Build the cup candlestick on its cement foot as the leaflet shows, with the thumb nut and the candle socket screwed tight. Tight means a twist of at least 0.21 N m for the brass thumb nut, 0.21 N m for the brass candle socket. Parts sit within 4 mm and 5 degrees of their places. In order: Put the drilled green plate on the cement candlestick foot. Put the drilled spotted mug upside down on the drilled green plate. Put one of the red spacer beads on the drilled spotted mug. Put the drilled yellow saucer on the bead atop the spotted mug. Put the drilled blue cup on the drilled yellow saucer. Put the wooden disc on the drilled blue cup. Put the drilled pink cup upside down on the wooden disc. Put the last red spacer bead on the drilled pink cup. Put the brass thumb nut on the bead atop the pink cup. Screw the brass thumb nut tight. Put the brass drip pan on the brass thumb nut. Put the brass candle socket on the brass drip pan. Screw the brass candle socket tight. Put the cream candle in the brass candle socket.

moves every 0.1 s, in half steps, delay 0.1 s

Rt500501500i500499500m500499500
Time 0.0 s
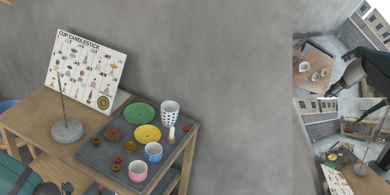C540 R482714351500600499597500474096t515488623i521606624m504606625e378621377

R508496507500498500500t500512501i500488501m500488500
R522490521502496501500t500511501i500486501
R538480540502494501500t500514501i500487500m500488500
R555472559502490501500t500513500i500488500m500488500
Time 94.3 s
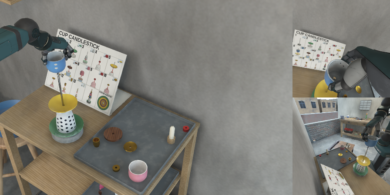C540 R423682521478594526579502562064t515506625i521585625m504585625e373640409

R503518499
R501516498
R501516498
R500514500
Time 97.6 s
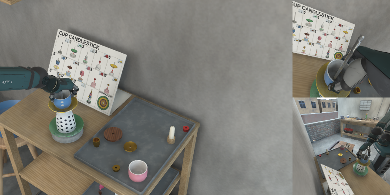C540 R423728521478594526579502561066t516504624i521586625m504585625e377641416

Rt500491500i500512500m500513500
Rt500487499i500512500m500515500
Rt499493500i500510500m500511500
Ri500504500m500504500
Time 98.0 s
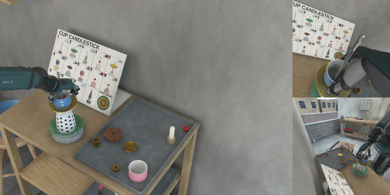C540 R423728521478594525579502561086t516495624i521596626m504596626e377641417

R500500500
hold
Rt500501500
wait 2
R505478493500502500500
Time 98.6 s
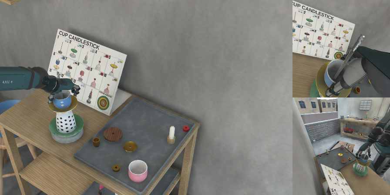C540 R423728521478594525579502561092t515494624i521601626m504600626e377641417

R510458485500504500500
R519450471500508500500
R533456463500510500500t500499500i500501500m500501500
R559476462500514500500
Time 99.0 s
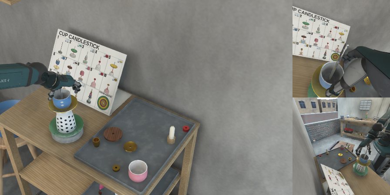C540 R426720517478594527582502558092t515493624i521601626m504600626e376640412

R584504465500518500500
R603536481500520500500
R610560496501518498500
R606578501501514498500
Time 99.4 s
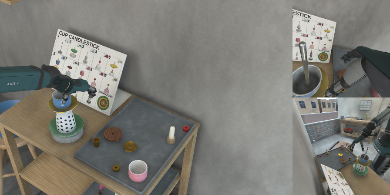C540 R444722512482594529588502547094t515492624i521602626m504601626e379641413

R598592500501512498500
R585604500501512498500
R575610500501510496500
R565604498501508496500
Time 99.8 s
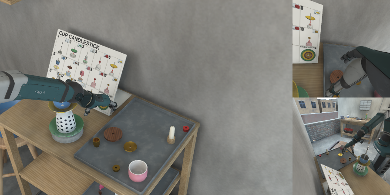C540 R463742514485594531592502539094t515493624i521602626m504601626e392647426

R555590497501506496500
R541570498501504498500
R528548500501504498500
R516524497
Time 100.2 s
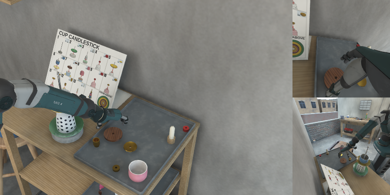C540 R473759514488594532594501535094t515493624i521602626m504601626e404656434

hold
hold
R498500499500500500500
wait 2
R500514500
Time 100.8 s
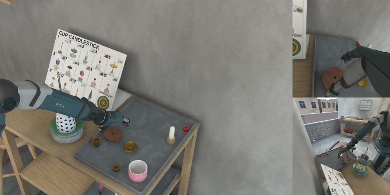C540 R474761514488594532594500535094t515493624i521602626m504601626e406658436

R502530501
R502540501
R500540500
R499536497
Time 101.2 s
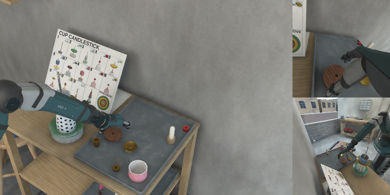C540 R474766514488594532594500535094t515493624i521602626m504601626e408660438

R500528500
R500516500
hold
hold
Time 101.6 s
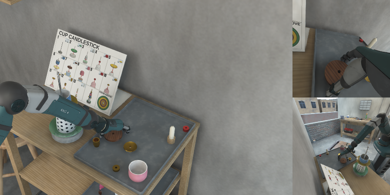C540 R474772514488594532594500535094t515493624i521602626m504601626e410663440

Rt500505500i500495500m500496500
hold
Rm500496500
Rt500503500i500497500m500496500
Rt500504500i500496500m500496500
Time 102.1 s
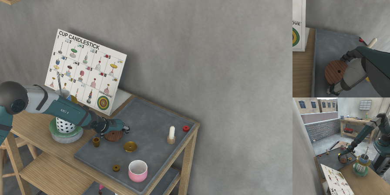C540 R474772514488594532594500535084t515498625i521596626m504597626e410663440

Rt500504500i500496500m500496500
Rt500504500i500496500m500495500
Rt500499500i500501500m500495500
Rm500495500
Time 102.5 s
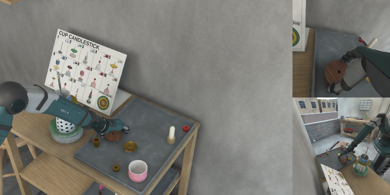C540 R474772514488594532594500535077t515500624i521593626m504592626e410663440

Rt500507500i500497500m500500499
Rt500516501i499491501m500499500
Rt500521500i499488500m500496499
Rt501518500m500494500
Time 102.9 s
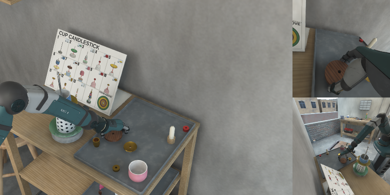C540 R474772514488594532594500535075t515503625i521592626m504592625e410663440

Ri500488501m500492500
Ri500488501
Rm501493500
hold
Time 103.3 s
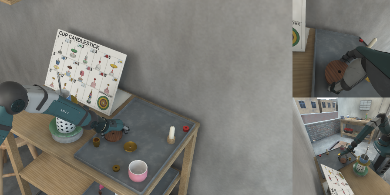C540 R474772514488594532594500535074t515503625i522591626m504591625e410663440

R500496500
R500478500
R500456500
R496432500
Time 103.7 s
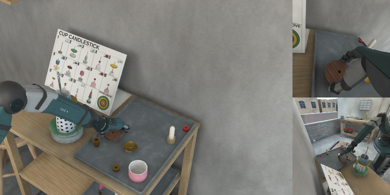C540 R474768514488594532594500535074t515503625i522591626m504592625e408661438

R491418501
R480410503502498501500
R467406507503496499500
R453400510504494500500
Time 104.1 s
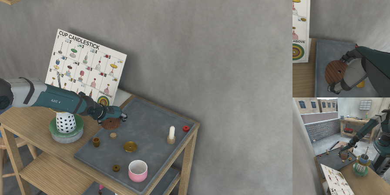C540 R470749515488594533593499536074t515503625i522591626m504592625e400652431

R446392512504494500500
R444388513504494500500
R442388513504494500500
R441388514504492500500
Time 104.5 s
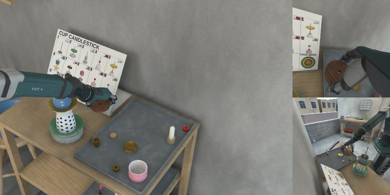C540 R459726517487592536592497540074t515503625i522591626m504592625e388645422

R441386514504492500500
R441388514504492500500
R439390516504492501500
R429396514502488501500
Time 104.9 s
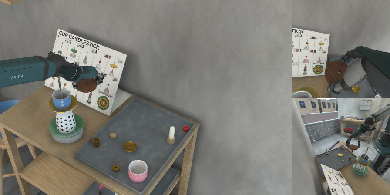C540 R447702519486591538589495545074t515503625i522591626m504592625e379641413

R418412514497484501500
R412446512491480501500
R412478512487478501500
R428500509487480501500
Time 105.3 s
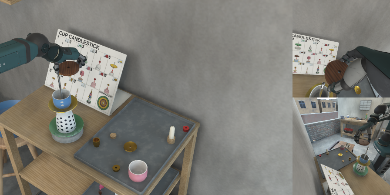C540 R432690520481593533584497555074t515503625i522591626m504592625e374640409

R450508507489484500500
R473508505
hold
hold
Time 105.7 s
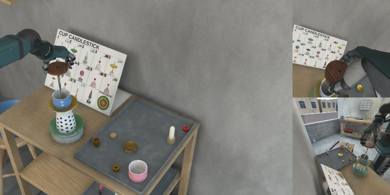C540 R423691521479594525578501562074t515503625i522591626m504592625e373640408

hold
R500506500500498500500
R498514499501498498500
R498516499
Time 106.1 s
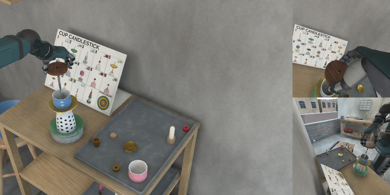C540 R422692521479594525578501563074t515503625i522591626m504592625e373640408

R500516500
R500514500
R500514500
hold
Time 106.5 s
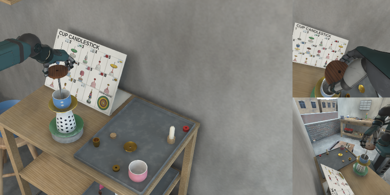C540 R422696521479594525578500563074t515503625i522591626m504592625e373640408

hold
hold
R500514500
R500530500
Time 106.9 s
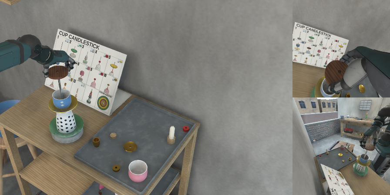C540 R422696521479594525578500563074t515503625i522591626m504592625e373640408

R500536500
R501538498
R500548500
R500560500
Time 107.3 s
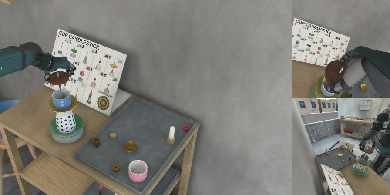C540 R422704521479594525578500563074t516503625i522591626m504592625e373640409

R500570500
R500572500
R501558498i498489500
R501540498
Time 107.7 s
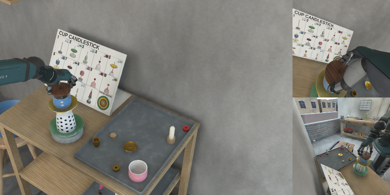C540 R422719521479594525578501563074t515503625i522591626m504592625e375640413

R500520500
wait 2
Rt500513500i499492500m500495500
Rt500504500i500497500m500498500
Rt500499500i500501500m500501500
Rt500497500i500503500m500503500
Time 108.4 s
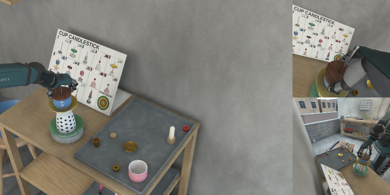C540 R422722521479594525578500563075t516502624i521592625m504592625e376641414

Rt500495500i500505500m500505500
Rt500491500i500507501m500511500
Rm500508500
Ri500504500
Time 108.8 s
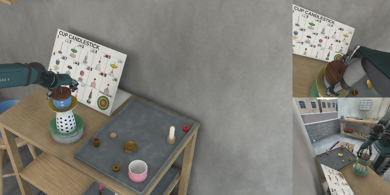C540 R422722521479594525578500563091t515493625i521599626m504600626e376641414

Rt500499500
hold
Ri500501500
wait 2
R509484488500502500500
R517470477500506500500
